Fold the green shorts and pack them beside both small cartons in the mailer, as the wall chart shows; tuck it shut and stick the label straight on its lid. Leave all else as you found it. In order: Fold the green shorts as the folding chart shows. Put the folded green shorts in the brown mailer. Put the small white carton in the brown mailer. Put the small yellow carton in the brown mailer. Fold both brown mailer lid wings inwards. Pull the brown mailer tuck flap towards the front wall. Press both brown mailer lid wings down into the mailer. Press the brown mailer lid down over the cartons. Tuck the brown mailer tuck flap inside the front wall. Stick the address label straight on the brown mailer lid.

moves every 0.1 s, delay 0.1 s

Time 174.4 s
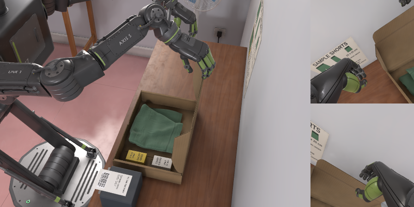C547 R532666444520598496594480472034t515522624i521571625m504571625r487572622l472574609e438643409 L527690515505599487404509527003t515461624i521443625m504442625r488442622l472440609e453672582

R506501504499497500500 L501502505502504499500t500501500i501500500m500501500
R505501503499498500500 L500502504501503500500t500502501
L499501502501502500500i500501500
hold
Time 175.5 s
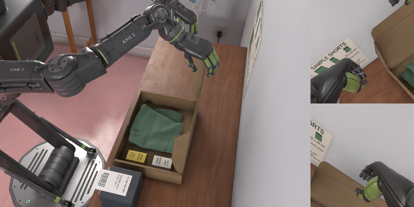C547 R535667446520598495595479475034t515522624i521571625m504571625r487572622l472574609e439644412 L528691517505599489406509532004t515463624i521444625m504443625r488443622l472441609e452672583

L498498498
hold
hold
R499502499t500503500i500499500m500499500r500499500l500499500
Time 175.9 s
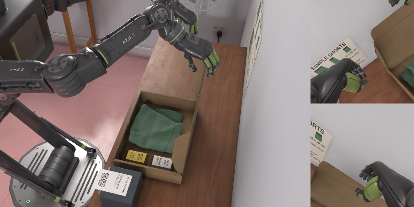C547 R535667446520598495595479475034t515522624i521571625m504571625r487572622l472574609e439644412 L527691517505599489406509532004t515463624i521444625m504443625r488443622l472441609e453672583

R499505499t501508498i500496499m500498499r500496500l500496500
R499509498t500503500i500498500m500499500
R499511498t501510498i500495499m500497499r500495500l501495500
R500512498t500501501i500497500m500496500r500496500l501496500
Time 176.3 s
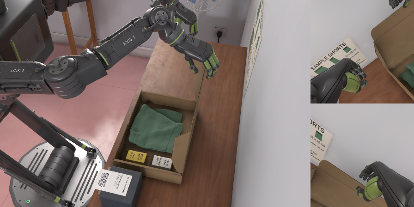C547 R535670445520598495595479475027t515527623i521569625m504570625r487568622l472570609e439646411 L527691517505599489406509532004t515463624i521444625m504443625r488443622l472441609e453672583

R500511499t500501501m500496500r500495500l500495500
R499509499t499499502i500498501m500496501r500497500
R499506499t500502501i500498501m500496501
R499503499t500501500i500499500m499500500
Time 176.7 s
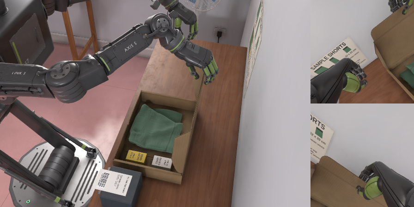C547 R535675445520598495595479475020t515530625i521565625m504564625r487563622l472565610e439649410 L527691517505599489406509532004t515463624i521444625m504443625r488443622l472441609e453672583

Rt500507498i500497499m500498499
Rt500501500i500498500m500499500
Rt500499500
Rt500502500i500497500m500496500r500495500l500494500
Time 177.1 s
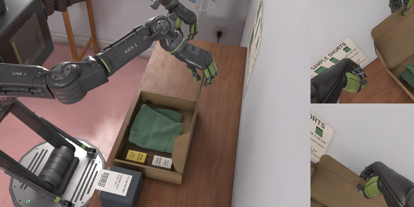C547 R536676445520598495595479475014t515533624i521562625m504563625r487563622l472565609e439649410 L527691517505599489406509532004t515463624i521444625m504443625r488443622l472441609e453672583

Rt500504500i500495500m500495500
Ri500495500m500495500r500494500l501494500
Rt500504500i500496500m500495500r500494500l501494500
Rt500504500i500495500m500495500r500494500l500494500
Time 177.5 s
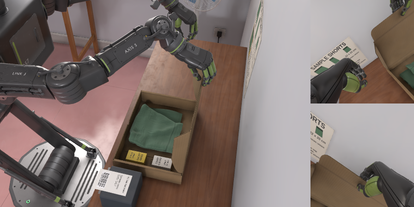C547 R536676445520598495595479475006t515536624i521558625m504557625r487557622l472558610e439649410 L527691517505599489406509532004t515463624i521444625m504443625r488443622l472441609e453672583

Rt500504500i500495500m500495500r500495500
Rt500499500i500495500m500496500l500500499
Rt500507498i499498499m500499499r500498499l501497499
R498500499500500500500t502518493i499494496m500497497r501496498l501498499
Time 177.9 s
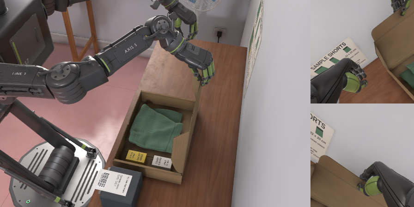C547 R536675445520598495595479475001t515536625i521552626m504552626r487552622l472555609e439649410 L527691517505599489406509532004t515463624i521444625m504443625r488443622l472441609e453672583

Rt503528488i499489494m500495496r501496498
Rt503528487i499488494m501494497
hold
hold
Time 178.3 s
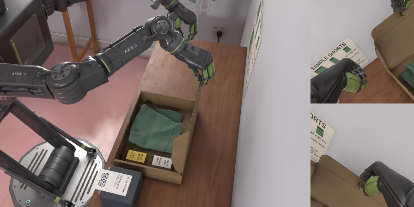C547 R535676445520598495595480476000t515539624i520552624m504552625r487552622l472555609e439649410 L527691517505599489406509532004t515463624i521444625m504443625r488443622l472441609e453672583

R495499500499500495500t503526488m500494497r501495498
R492500500497500490500
R490501501497501488500
R491502501498501488500
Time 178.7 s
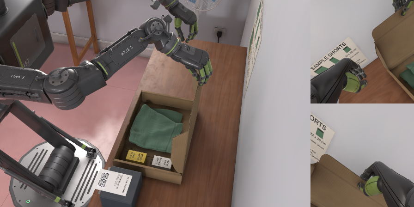C547 R534676446531595492592468477000t515539624i520552624m504552625r488552622l472555610e438651404 L527691517505599489406509532004t515463624i521444625m504443625r488443622l472441609e453672583

R491503501498501488500e496504487
R492504501497501489500
R492505501497501489500
R492506501498501488500
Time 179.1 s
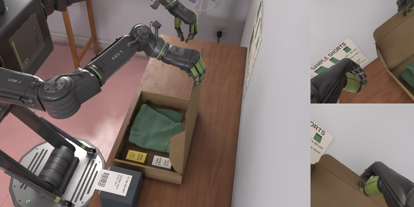C547 R531676446545588488586453479000t515539624i520552624m504552625r488553622l472556610e436651400 L527691517505599489406509532004t515463624i521444625m504443625r488443622l472441609e453672583

R492508500498501488500
R493509500497501489500
R494510500497501489500t503525489l500494498
R494511500498501489500
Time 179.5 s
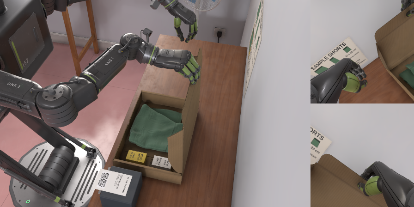C547 R528676447561578485576438482000t515540624i520553625m504553625r488553622l471558610e435655396 L527691517506599489406509532004t515463624i521444625m504443625r488443622l472441609e453672582

R494512500498502489500e500512499
R495514500498502489500e501512500
R496515499498502489500 Le500497501
R496516499498502489500t504525488r501494497l502494499
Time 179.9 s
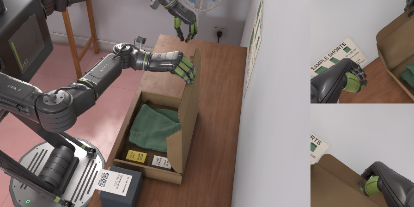C547 R526677448575564481562423486000t515541623i520554625m504554625r488554623l471559610e434660394 L527691517505599489406509532004t515463624i521444625m504443625r488443622l472441609e453672582

R497517499498501489500
R497518498498501489500
R498519498499502489500r500494497
R499519498499502490500
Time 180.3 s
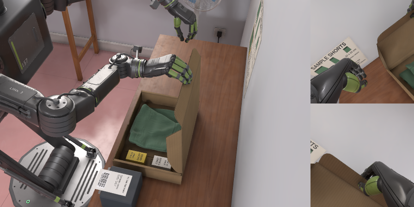C547 R524678448584550479549413489000t515542623i520555625m504554625r488555623l471559611e434663394 L527691517506599489406509532004t515463624i521444625m504443625r488443622l472441609e453671583

R500517498
hold
R502512498501501501500
hold
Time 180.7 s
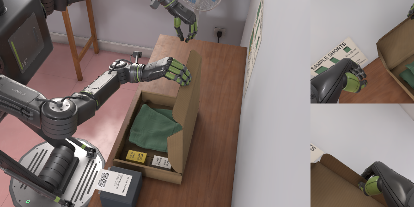C547 R524680449588543478542410490000t515543622i520555625m504555626r486555622l471558611e434667395 L527691517506599489406509532004t515463624i521444625m504443625r488443622l472441609e453671583

hold
hold
R500512498502500501500
R499513498501500499500
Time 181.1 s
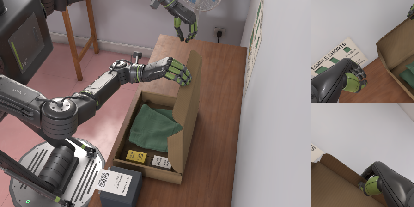C547 R524680449588542477541409491000t515543622i520555625m504555626r486555622l471558611e435667395 L527691517506599489406509532004t515463624i521444625m504443625r488443622l472441609e453671583

R498515498500501498500
R498516499500501498500
R498516499501501498500
R498515498501500498500
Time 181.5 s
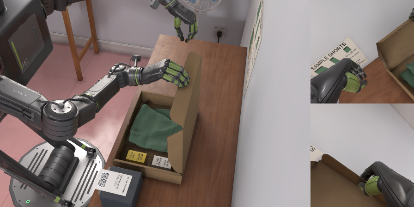C547 R522682449590537477536407492000t515543622i520555625m504555626r486555622l471555610e434669395 L527691517506599489406509532004t515463624i521444625m504443625r488443622l472441609e453671583

R499514498500500498500
R500513498500501499500r501495498e501505504
hold
hold
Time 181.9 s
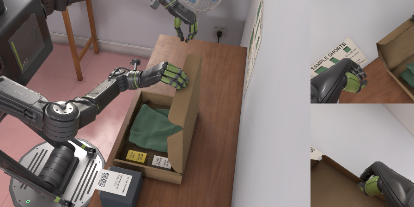C547 R522684449592532477532405492000t515542623i520555625m504555626r487555622l472554610e435671396 L527691517506599489406509532004t515463624i521444625m504443625r488443622l472441609e453671583

hold
R500508498t502512495i500492497m500495498r501498499l500499500
R499507498501500503500t500501500i500499500m500499500r500499500l500499500
R499506498t500498500i500502500m500502500r500502500l500502500
R499504498501500503500t500499500i500500499m500500499r500501500l500501500
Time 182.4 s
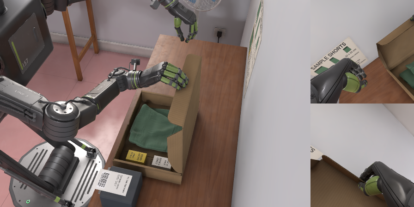C547 R521684449591534477533406492001t515541623i520557626m504558626r487557623l471554610e434671396 L527691517505599489406509532004t515463624i521444625m504443625r488443622l472441609e453671583

R498503498t500497499i500501499m500501499r500502499l501503500
R497501499501501502500t500499500i500499500r500499499l500501500
R496501499501501502500t500489501i500508500m500509499r500507499l500514500
R496501499i501508499r500510499l501513499
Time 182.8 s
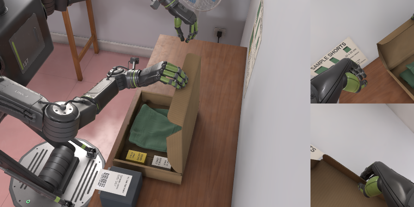C547 R520684449591536477535407491006t515539623i520560626m504560626r486560622l471558610e434671396 L527691517505599489406509532004t515463624i521444625m504443625r488443622l472441609e453671583

R496501499t500487501i501512499m501511499r501509499l502516498
R495501499t500492501i502508499m501507499r501508499l502509498
R492502501500500501500i501506500m501505500r502506499l502506498
R489504502i500498500m500499500r501503499
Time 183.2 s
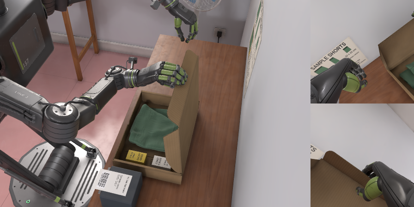C547 R519684449590537477536407491032t515526624i521573625m505573624r487573621l473576608e434671395 L528691517505599489406509532004t515463624i521444625m504443625r488443622l472441609e453671583

R487503502i500496501m499496501r501499500l501502499
R486503503i500495501r500496501l501499500e500500500
R486504502i500495500m500495500r499495501l498495501
R485505503l498494502
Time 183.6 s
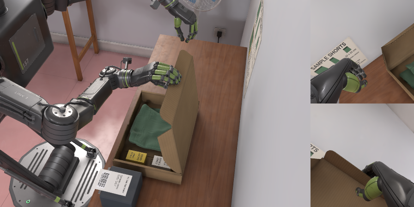C547 R512686451590537477536407491032t515525624i521572626m504572626r488572622l474576608e434672394 L527691517506599489406509532004t515463624i521444625m504443625r488443622l472441609e453671583

R483506503i500495499m500496499r499497500
R482508503m500496499r500497500
R482509503
R481509504e500505502
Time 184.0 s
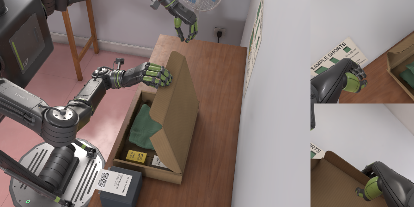C547 R505689453590537477536407491030t515525624i521570625m504570625r487570622l473572609e433675394 L527691517505599489406509532004t515463624i521444625m504443625r488443622l472441609e453671583

R481510503e500506503
R481511503i499497500e500507503
R482512503e499510504
R483512503e497516503
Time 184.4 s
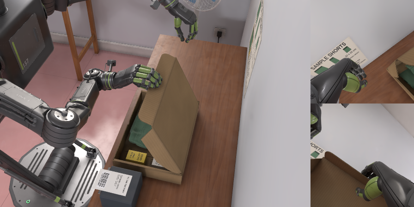C547 R498692455590537477536407491029t515525624i521569626m504569625r487569622l473572609e433676395 L527691517505599489406509532004t515463624i521444625m504443625r488443622l472441609e453671583

R483512503e494522501
R484512502r500500499e492525501
R486512502e491524501
R487511502i500498499r500501500e491523501
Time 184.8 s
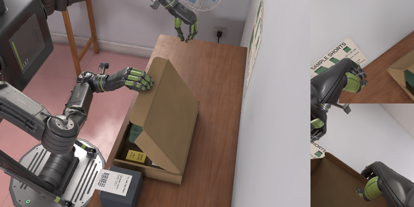C547 R490698457590537477536407491029t515525624i521569626m504569625r487569621l473572609e430687395 L527691517505599489406509532004t515463624i521444625m504443625r488443622l472441609e453671583

R488511501e492519502
R490510501e492517501
R491509501e493515502
R492508500i500496499e494512502
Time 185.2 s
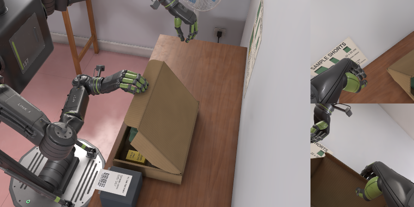C547 R486702458590537477536407491031t515525624i521571626m504571626r487570622l473572609e426694396 L527691517505599489406509532004t515463624i521444625m504443625r488443622l472441609e453671583

Re496508501
R497503499i500494499m500495499
Rm500494499
Rm500494498r500499500
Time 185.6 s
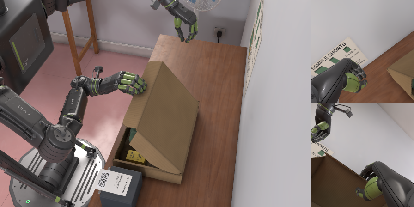C547 R485702458590537477536407491032t515525624i521571626m504572626r487571622l473572609e425696395 L527691517505599489406509532004t515463624i521444625m504443625r488443622l472441609e453671583

Ri500493499m500493498
R496505500
R494507500i500493498m500493497r500498500e495509502
R492509501i500492498m500492497e492514502
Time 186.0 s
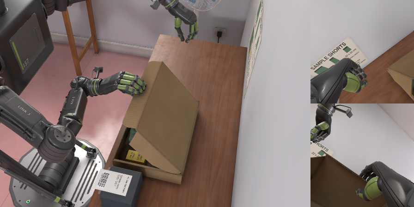C547 R485703458590537477536407491032t515525624i521571626m504572626r487570622l473572609e424697396 L527691517505599489406509532004t515463624i521444625m504443625r488443622l472441609e453671583

R491511501e491515502
R491512501r501499499e491515503
R492513501m500491497r500501500e491514503
R492513501i499494499r500501500e491514503
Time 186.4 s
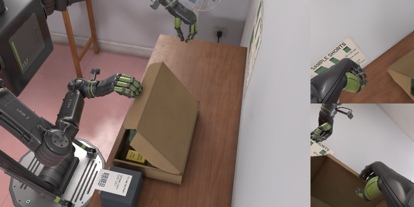C547 R481706459590537477535407491030t515525624i522568625m504571626r488569621l473572609e422702396 L527691517506599489406509532004t515463624i521444625m504443625r488443622l472441609e453671583

R492513501m500491497e490514503
R493513501m500491497e490513503
R494509501i500502501m500501501e491511503
R494506501i500505501m500506502e492510502
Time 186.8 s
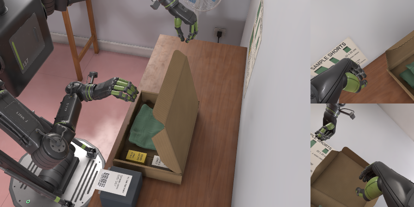C547 R479712460590538477536407491023t515525624i521563624m504562623r488570622l473572609e417708397 L528691517505599489406509532004t515463624i521444625m504443625r488443622l472441609e453671583

R495504500i500505501m500506502e493509502
Rm500504501
R498500499
hold
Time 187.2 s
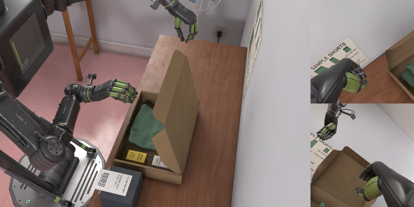C547 R477714460590537477536407491029t515525624i521569625m504569625r488570622l473572609e415711397 L527691517505599489406509532004t515463624i521444625m504443625r488443622l472441609e453671583

hold
R501493499e497503501 L499498498499502499500t500502500i500499500m500499500r500499500l500499500
R503486499e495505500 L499497497499504499500t500504500i500496500m500497500r500497500l500496500
R504481498500500501500e499500499 L499497496500505498500
R505477497t500499500i500501500r500501500e505494498 L499496495500506498500t500505500i500495500m500495500r500495500l500495500
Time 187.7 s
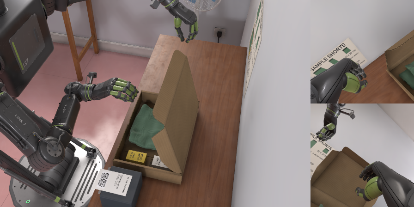C547 R478711460590538477537407491029t515525624i521569625m504569625r488570622l473572609e413712397 L528691516506599488407510535007t515464624i521443625m504442625r488442622l472440609e453671583

R508474496501500501500e508490498 L499496494499507498500
R509473497e510488499 L499496493499508497500t500505500i500495500m500494500r500494500l500495500
R510472497500500501500 L499496493499509497500t500504500i500495500l500496500
R511471496500500501500m500501500 L499495493499509497500t500505500i500494500m500495500r500495500l500495500
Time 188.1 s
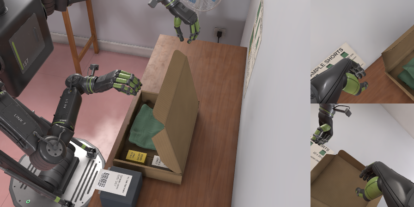C547 R482699459589540477539408490030t515524624i521570625m504569625r488570622l473572609e417707396 L528689514509599486412514546019t515470624i521436625m504436625r488435622l472433609e453672583

R513472495501500501500 L499494492499510497500t500505500i500495500m500495500r500495500l500495500
R513475495501500501500 L499495491499511497500t500506500i500495500m500495500r500495500l500495500
R514478495500500501500e510486499 L500495491499511496500t500506500i500494500m500494500r500494500l500494500
R515482495500500502500m500499500r500499500e510486499 L499494492499511496500t500506500m500495500r500495500l500495500
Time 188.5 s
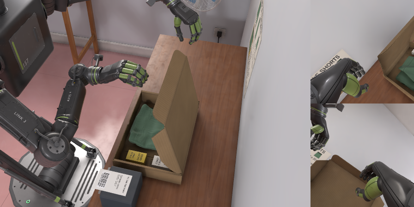C547 R488689457588542478541409489031t515524624i521570625m504570625r488570622l473572609e420703396 L528688511510598484420518557030t515475624i521430625m504430625r488430622l472428609e453672582

R516487495e507489499 L499494492499510496500t500507500i500494500m500494500r500494500l500494500
R516491495501500501500t500501500m501500500r500497500l500498500e505491499 L499494491499510496500m500495500r500495500l500495500
R516493495501500501500t501506499i500497500m500499500r500498500 L499495491499510497500t500506500i500494500m500494500r500494500l501495500
R516495495t500504500i500496500m500496500r500497500l500496500 L500495492499510497500t500505500i500495500r500495500l500495500
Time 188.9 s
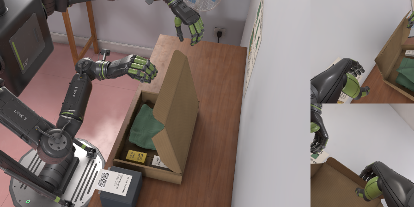C547 R496683455587545478543410489030t515524624i521569625m504570625r488568622l473571609e424697395 L529685507514597480433524571046t515484624i521423625m504422625r488422622l472420609e455673580

R515495495500500501500t501508498i500496499m500498499 L499495493499509497500t500506500i500494500m500495500r500494500l500494500
R514496495t500502500i500497500m500496500r500497500l500497500 L499495494499508497500m500495500l500495500
R512496495t500503499i500497499m500499500 L499496494499508498500t500505500i500496500m500495500r500496500l500496500
R511498496501500501500t501509498i500494499m500498500r500498500l500498500 L499496495499507498500t501504500i500496500m500496500r500496500l500497500
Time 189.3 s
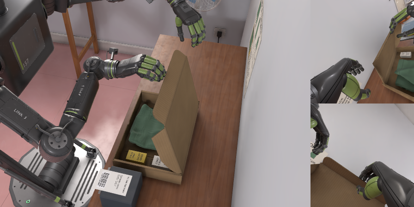C547 R504682453586546478544411489020t515531623i521565625m504566625r488565622l473568609e425696395 L529684504515596477445528578058t514490624i521417625m504416625r488416622l472413609e456674577

R510500496t501517494i500491497m500496498r500497500l500496500 L499496495500505498500
R508501497t502519493i500489497m500495498r500497500 L499497496500504499500
R504501498t501511496i500492498 Lt500501500
Rt500502500i500495499m500499500 L500499499
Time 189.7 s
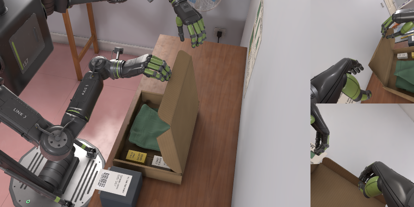C547 R508681452586546478545411488000t517548618i521559623m504562623r488562622l473564609e426695395 L529683502515596475451529582065t515493624i521413625m503413625r488412622l472410609e457674576

R500501499t499495503i500499500m500501501
Rt498482506i500505502m500502502r500502500l500502500
Rt499491506i500505502m500499502r500495500l500495500
Ri500504501m500502501
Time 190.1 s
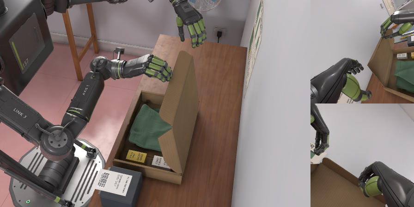C547 R508681452586547478545412488010t515538622i521561625m504564625r488562622l473564609e426695395 L529683502515596475451529582065t515494624i521413625m503413625r488412622l472410609e457674576

Rt500503501
Rt500506500r500495500l500495500
Rt500503499i500498500m500498500r500501500l500501500
Rt501511496i500493498m500496499l500503500
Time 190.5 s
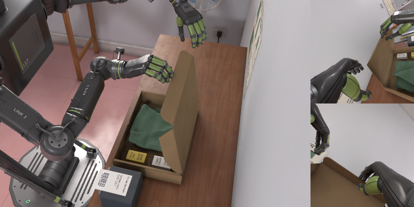C547 R508681452586547478545412488010t515540625i521564625m504566626r488555622l473557609e426695395 L529683502515596475451529582065t515494624i521413625m503413625r488412622l472410609e457674576

Rt502519491i500488496m500493497
Rt503523488i499486495m501491497
Rt502516491
Rt501506497i500493498m500497499
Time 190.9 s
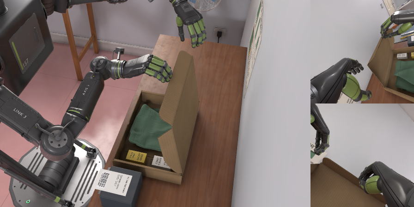C547 R508681452586547478545411488000t516552620i521560624m504562624r488558622l473561609e426695395 L529683502515596475451529582065t515494624i521413625m503413625r488412622l472410609e457674576

Rt501496502i500498500m500499500
Rt500489504i501502501m500502501
Rt500490503i500502501
R499501499t500497501i500499500m500499500
